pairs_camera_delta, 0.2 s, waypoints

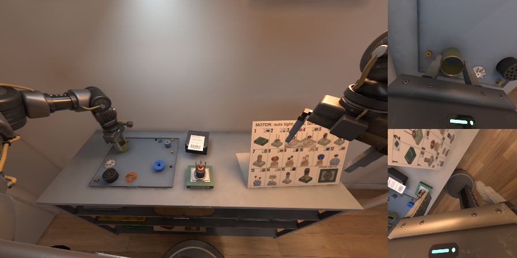R 299 52 312, 0 74 68, 70 48 -53, 110. L -395 87 707, 0 74 67, 1 67 -74, 49. Base. Camera 589, 0 -74 -67

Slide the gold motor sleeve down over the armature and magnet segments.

R: position x=+0 y=+1 z=+0 | L: position x=+13 y=-6 z=-12 rotation rx=+0.1 ry=+0.7 rz=+0.7 grip=-10
